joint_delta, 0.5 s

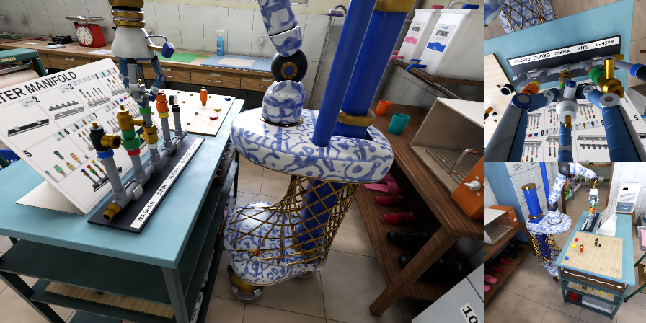R joints 1 21 46 101 -17 65 4, 411 259 1034, 1 1 -100, 69 72 1, 25, tips 0 -18 146, 19 11 146, -18 11 146. Torso joints 524. Base. Camera 99 754 1235, 9 -81 -58, -99 -16 6

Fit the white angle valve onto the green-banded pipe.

R501494502488506516495485t500518491i479488488m522486487 B500500500
